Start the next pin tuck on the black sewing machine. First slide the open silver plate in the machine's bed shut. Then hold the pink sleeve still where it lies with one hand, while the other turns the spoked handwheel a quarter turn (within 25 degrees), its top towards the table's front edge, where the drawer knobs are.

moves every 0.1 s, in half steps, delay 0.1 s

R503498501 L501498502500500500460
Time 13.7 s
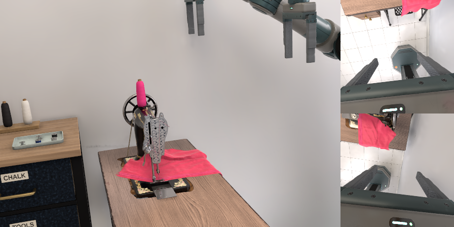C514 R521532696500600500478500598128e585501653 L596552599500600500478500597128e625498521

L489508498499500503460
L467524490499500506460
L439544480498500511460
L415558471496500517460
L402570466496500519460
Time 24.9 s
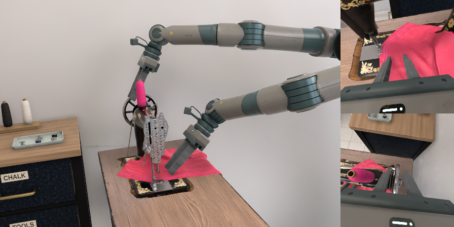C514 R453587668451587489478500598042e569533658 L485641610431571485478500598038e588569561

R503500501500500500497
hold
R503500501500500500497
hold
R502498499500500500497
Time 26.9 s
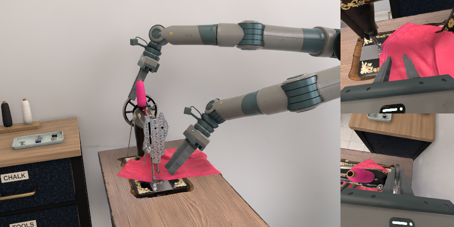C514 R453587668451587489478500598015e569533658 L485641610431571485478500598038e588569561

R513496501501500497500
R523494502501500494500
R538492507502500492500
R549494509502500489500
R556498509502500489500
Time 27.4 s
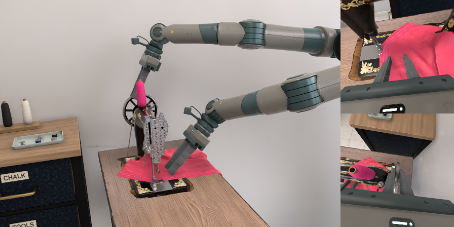C514 R456586669453588489478500597015e570532657 L484641610431571485478500598038e588569561

R557506511503500486500
R557514511503500486500
R556524509504500483500
R553532509504500483500
R548538507502500485500
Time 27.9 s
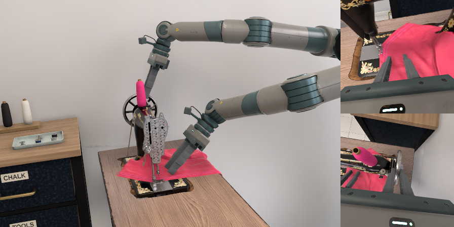C514 R466587672460591491478500598015e574530650 L485641610431571485478500598038e588569561

R540544507502500485500
R534546504500500486500
R525542503501500487500
R518534503501500490500
R512524500 L502508499
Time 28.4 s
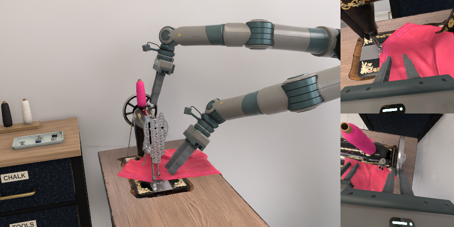C514 R473595673467594493478500598015e575533648 L485641610431571485479500598038e588569561

hold
R503508498501500497500
hold
R502504499501500497497
hold
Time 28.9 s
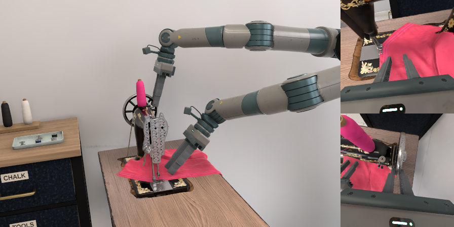C514 R474597673469595493478500598015e575534647 L485641610431571485478500598038e588569562

R501504497499500498500
hold
hold
R502500499500500500500
hold
hold
hold
R502498499
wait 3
R502498499500500500523
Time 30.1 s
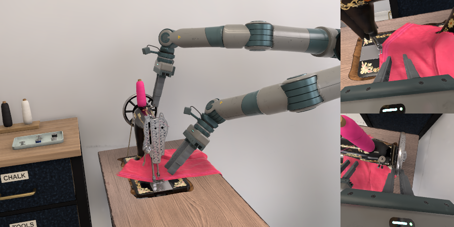C514 R474597673470595493478500598015e575534648 L484641610431571485478500598038e588569562

hold
hold
hold
hold
R506490501 L504494500
R510474501 L507472500
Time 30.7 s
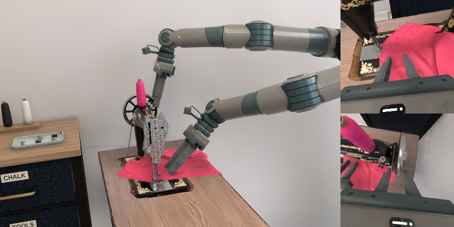C514 R474597673470595493478500598038e575534647 L484641610431571485478500598038e588569561

R512442500 L516440499
R510408501 L528408499e501444471
R508388502 L545396500
R507390503499500498500 L558396501
R504410502 L558414501
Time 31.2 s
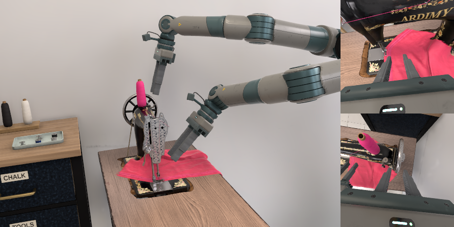C514 R475582673469595493478500598038e576527648 L489627610431571485478499598038e588561557

R503432501 L548436500
R502456499 L533460500
hold
L507490500
hold
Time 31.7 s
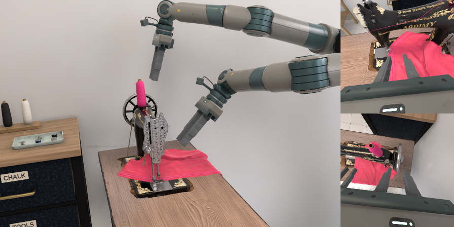C514 R476570673470595493478500598038e576521652 L497616610431571485478499598038e590554550

R503498501
L503498501
hold
hold
hold
R504498500
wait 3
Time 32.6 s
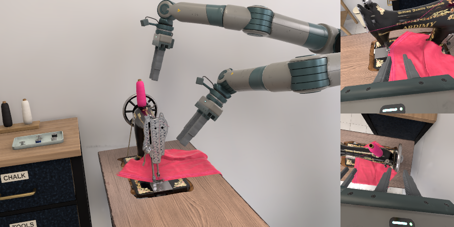C514 R476570673470595493478501598038e576521652 L497616610431571485478499598038e590554550

hold
hold
hold
hold
hold
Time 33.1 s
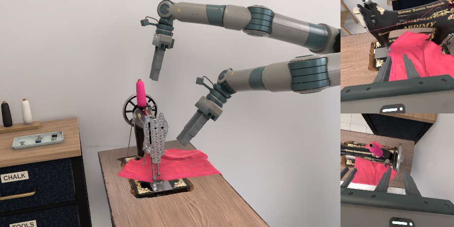C514 R476570673470595493478501598038e576521652 L497616610431571485478499598038e590554550

hold
hold
hold
hold
hold
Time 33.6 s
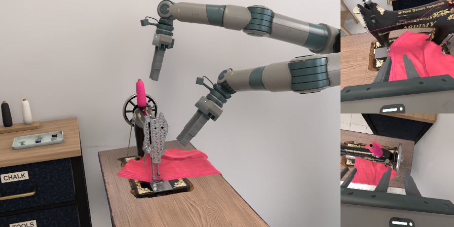C514 R476570673470595493478501598038e576521652 L497616610431571485478499598038e590554550

done
